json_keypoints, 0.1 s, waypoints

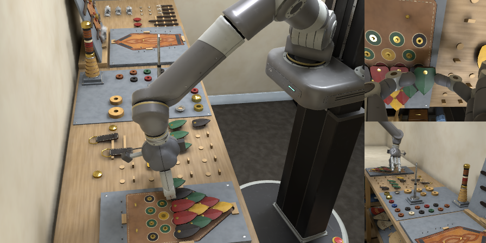R 598 185 56, -17 -1 -99, -21 -98 5, 33, tips 0 -30 158, 30 114 166, 0 27 161, -30 116 164. Base. Camera 864 953 861, -30 -75 -59, -93 36 2
{"arm": {"points": [618.1, 186.1, 174.6, 603.4, 210.9, 55.1, 591.9, 158.8, 57.6], "thumb": [0.0, -30.0, 158.1], "index": [30.3, 113.8, 166.0], "middle": [0.0, 26.7, 160.6], "ring": [-30.3, 115.9, 164.4]}, "base": [0.0, 0.0, 0.000]}

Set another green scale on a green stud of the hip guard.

{"arm": {"points": [637.2, 217.1, 171.4, 623.1, 240.1, 51.9, 612.3, 191.5, 54.2], "thumb": [0.0, -28.6, 157.8], "index": [30.3, 119.3, 161.2], "middle": [0.0, 25.1, 159.4], "ring": [-30.3, 115.5, 164.7]}}
